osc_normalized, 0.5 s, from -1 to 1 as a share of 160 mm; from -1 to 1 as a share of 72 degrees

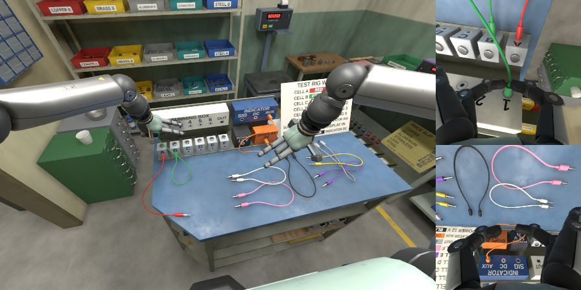R 491 -339 1037, 20 4 -98, -19 98 0, 21, tips 0 -20 129, 23 101 130, 0 19 130, -23 101 131. L 734 135 988, 34 -10 -93, -2 99 -12, 6, tips 0 12 129, 23 -103 129, 0 -11 131, -23 -103 129. Base. Camera 133 -16 1515, 68 -13 -72, -19 -98 0

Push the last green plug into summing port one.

[0.049, -0.001, -0.029, 0.000, 0.038, 0.229, 0.66, 0.000, 0.000, 0.000, 0.000, 0.000, 0.000, 0.000, 0.000, 0.000, 0.000, 0.000, 0.000, -0.067, -0.002, 0.094, 0.000, 0.000, 0.000, 0.62, 0.000, 0.068, 0.004, 0.000, 0.000, 0.000, 0.000, -0.048, -0.001, 0.000, 0.000, 0.000, 0.000, 0.000, 0.000]
